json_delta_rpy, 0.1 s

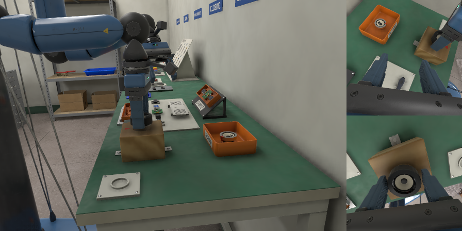R 491 141 95, 0 0 -100, 51 -86 0, 66. L 443 313 178, 59 -38 -71, -53 -85 0, 62. Camera 916 -328 305, -54 78 -31, 83 56 -4

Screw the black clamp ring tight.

{"right": {"position": {"x": -0.1, "y": -0.2, "z": 0.3}}}
